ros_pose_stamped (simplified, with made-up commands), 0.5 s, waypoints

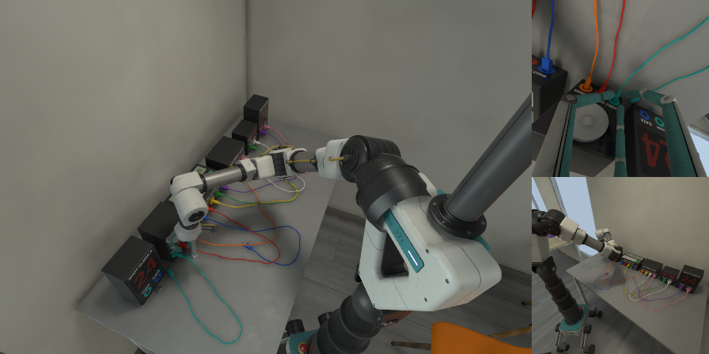R 507 -347 97, 21 -11 -97, 59 80 3, 24, tips 0 -19 200, 16 9 200, -16 9 199. Base. Camera 370 202 1029, -17 -66 -73, -98 21 4
pose: {position: {x: 0.5069, y: -0.3475, z: 0.0970}, orientation: {x: 0.313, y: 0.942, z: -0.021, w: 0.118}}
gripper: {position: 0.0244}
thumb: {thumb_x: 0.0000, thumb_y: -0.0190, thumb_z: 0.1999}
index: {index_x: 0.0163, index_y: 0.0091, index_z: 0.1996}
middle: {middle_x: -0.0157, middle_y: 0.0092, middle_z: 0.1994}
base: {forward: 0.0000, left: 0.0000, turn_left: 0.000}

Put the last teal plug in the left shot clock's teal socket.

pose: {position: {x: 0.5519, y: -0.2823, z: 0.1138}, orientation: {x: 0.430, y: 0.894, z: 0.008, w: 0.128}}
gripper: {position: 0.0242}
thumb: {thumb_x: 0.0000, thumb_y: -0.0190, thumb_z: 0.2000}
index: {index_x: 0.0162, index_y: 0.0091, index_z: 0.1996}
middle: {middle_x: -0.0153, middle_y: 0.0091, middle_z: 0.1993}
